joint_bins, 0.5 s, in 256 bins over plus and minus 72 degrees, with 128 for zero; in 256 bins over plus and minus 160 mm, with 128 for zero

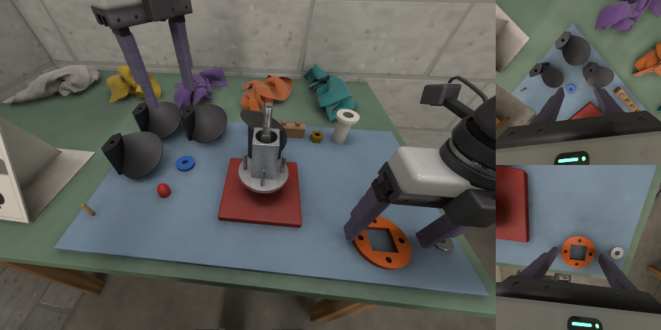R joints 138 60 -119 140 -65 83 -102, 282 -223 43, 0 0 -100, -10 -99 0, 104. L joints 134 19 -125 72 -46 89 88, 515 149 160, 0 0 -100, 75 -66 0, 72. Torso joints 268. Base. Head 0 48. Camera 149 0 355, 67 0 -74, 0 -100 0

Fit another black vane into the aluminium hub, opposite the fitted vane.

128 128 128 128 128 128 128 207 111 138 129 100 114 136 154 144 127 128 128 128 128 128
